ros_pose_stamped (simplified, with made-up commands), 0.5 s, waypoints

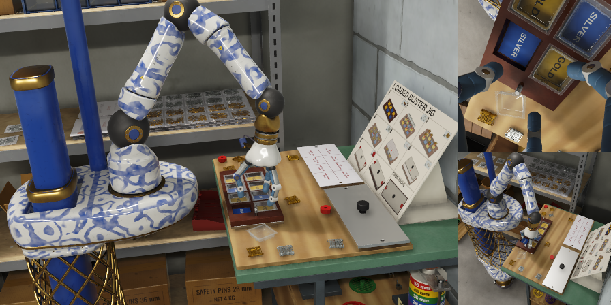R 387 -120 86, -16 -2 -99, 99 -2 -16, 78, tips 0 -47 147, 41 24 147, -41 23 147. Base. Camera 195 -1430 766, 8 92 -39, 99 -12 -6
pose: {position: {x: 0.3867, y: -0.1201, z: 0.0858}, orientation: {x: -0.712, y: -0.697, z: 0.063, w: 0.048}}
gripper: {position: 0.0781}
thumb: {thumb_x: 0.0000, thumb_y: -0.0469, thumb_z: 0.1468}
index: {index_x: 0.0411, index_y: 0.0240, index_z: 0.1467}
middle: {middle_x: -0.0406, middle_y: 0.0230, middle_z: 0.1470}
base: {forward: 0.0000, left: 0.0000, turn_left: 0.000}

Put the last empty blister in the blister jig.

pose: {position: {x: 0.3829, y: -0.2158, z: 0.0841}, orientation: {x: -0.734, y: -0.674, z: 0.036, w: -0.071}}
thumb: {thumb_x: 0.0000, thumb_y: -0.0468, thumb_z: 0.1468}
index: {index_x: 0.0404, index_y: 0.0239, index_z: 0.1465}
middle: {middle_x: -0.0410, middle_y: 0.0232, middle_z: 0.1470}
